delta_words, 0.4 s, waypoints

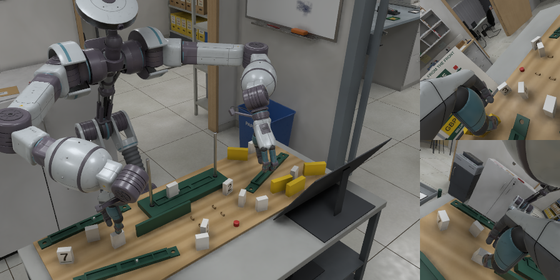R -311 885 967, 0 100 0, -61 0 79, 26, tips 22 35 153, 30 81 154, 6 82 154. L 199 845 1254, 7 100 3, -30 -1 95, 33, tips 21 -32 153, 30 -85 154, 6 -85 154. Base. Camera 988, 0 51 86, 100 0 0

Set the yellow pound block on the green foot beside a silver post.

R up 1 open 1t500500500i500500500m500501500 L right 151 down 27 away 68 tipnear 1 cw 6 tipleft 2 open 1t500500500i500500500m500501500 B500500500
